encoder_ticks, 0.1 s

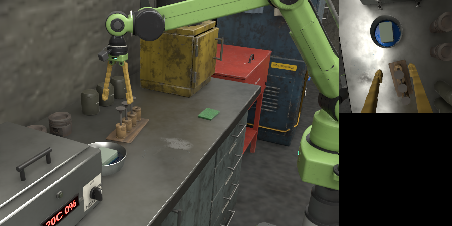R joints -33 36 104 3 88 -65, 753 474 173, -1 6 -100, 99 14 0, 76. Torso joints 197. Camera 88 1465 641, 39 -83 -40, -90 -44 3
1672,2457,3228,2077,3047,1310,76,197

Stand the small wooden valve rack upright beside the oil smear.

1701,2443,3242,2056,3057,1264,76,197
